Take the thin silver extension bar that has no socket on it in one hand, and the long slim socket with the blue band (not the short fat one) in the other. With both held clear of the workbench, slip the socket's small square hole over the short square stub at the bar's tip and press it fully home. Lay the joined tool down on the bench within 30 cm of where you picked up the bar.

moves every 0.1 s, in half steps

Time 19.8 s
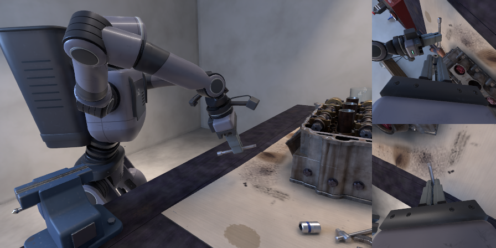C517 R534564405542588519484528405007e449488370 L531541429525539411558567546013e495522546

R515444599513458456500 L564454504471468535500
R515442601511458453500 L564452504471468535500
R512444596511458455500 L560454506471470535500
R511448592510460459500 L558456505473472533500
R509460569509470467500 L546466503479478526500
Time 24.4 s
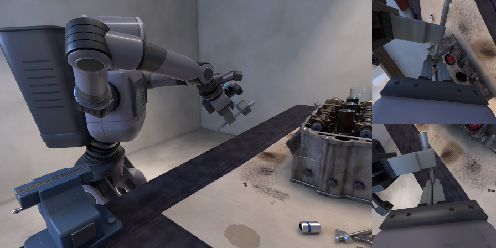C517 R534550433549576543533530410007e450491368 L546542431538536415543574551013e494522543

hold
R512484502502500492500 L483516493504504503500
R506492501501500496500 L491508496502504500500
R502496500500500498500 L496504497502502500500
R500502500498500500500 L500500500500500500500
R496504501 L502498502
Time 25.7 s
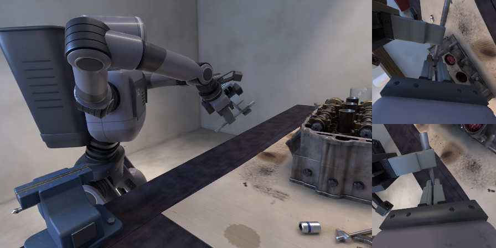C517 R534551433550576543533529410007e450491368 L546543431538536415543574551013e494522543

hold
hold
L502498500500500500517
hold
hold
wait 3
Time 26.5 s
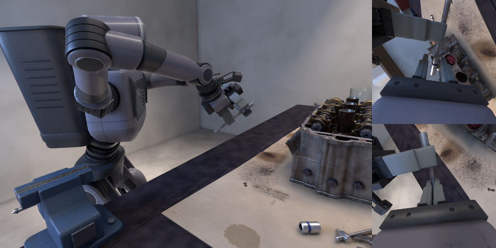C517 R533551433548576543533529410007e450491368 L546542431538536415543575551030e494522543

L498500500500500500503
L496494511
R500500500 L492486529500500498506
R498504487499508504500 L484478548
R496512469498516512500 L474476560
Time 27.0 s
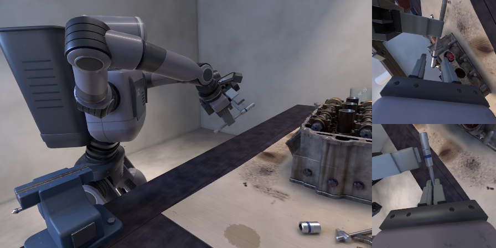C517 R533552431548578541529529409007e450490369 L544539438538536415544574551039e494519550

R493524442494528521500 L477478553
R490536416492540531500 L486488532
R488542396489548537500 L493496513
R485544391488550540500
R483544389488552540500
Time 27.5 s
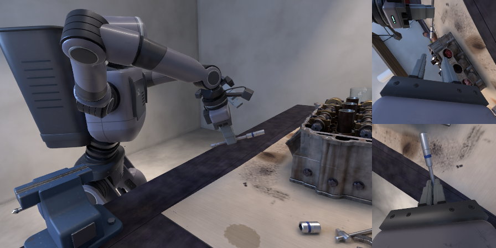C517 R530562407533592518485525404007e449487370 L541537444538536415544574551039e494516559

R483544391488554540500
R482544393488552540500
R482544397488550538500
R482554413490542533500 L500500500
R486564438491530523500
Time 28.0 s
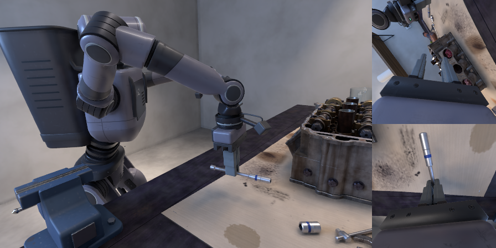C517 R525575382505600501441504419007e457488374 L541537444538536415544574551039e494516558

R492568466495518513500
R498562487
R500544498
R500524500
R500508500
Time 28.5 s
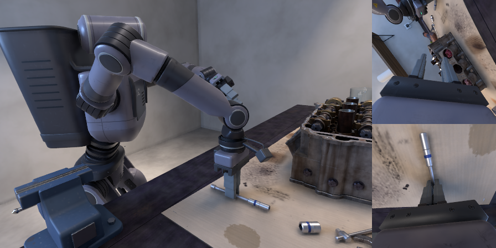C517 R525586379502600500437501423007e463493375 L541537444538536415544574551039e494516558

hold
hold
R500500500500500502515
hold
hold
hold
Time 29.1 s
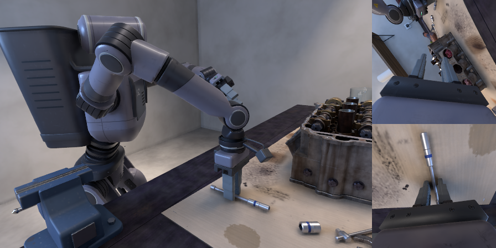C517 R525587379501600499437500423022e464493375 L541537444538536415544574551039e494516558

R500494500500500500506
R500474500
R500448500500500500511
R500422502
R500408500500500500506e468472498
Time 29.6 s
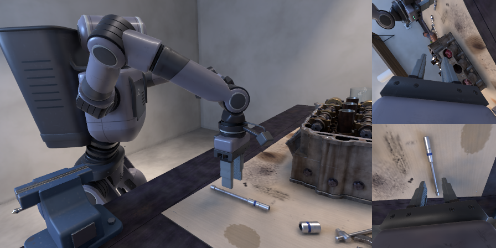C517 R525574379501600499437500423045e460489375 L541537444538536415544574551039e494516558

R500418500
R500444500
R500474500
hold
hold
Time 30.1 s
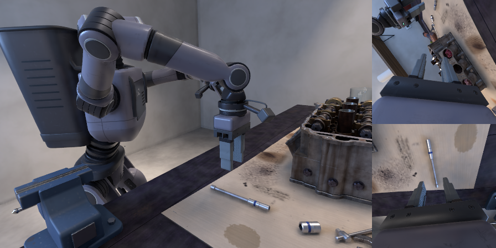C517 R525564379501600500437500423045e456486375 L541537444538536415544574551039e494516558

hold
hold
R500500500
hold
hold
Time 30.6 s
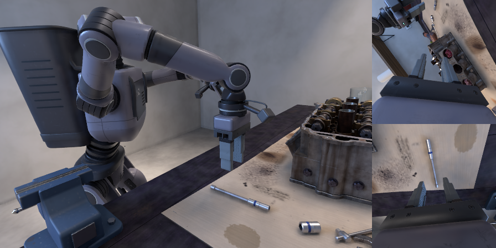C517 R525564379501600500437500423045e456486375 L541537444538536415544574551039e494516558

hold
hold
hold
hold
hold
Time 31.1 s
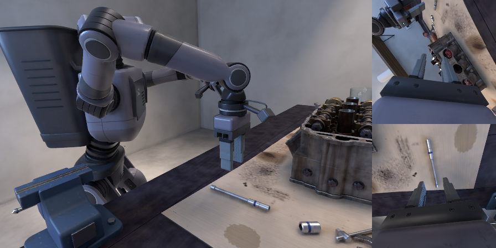C517 R525564379501600500437500423045e456486375 L541537444538536415544574551039e494516558

done
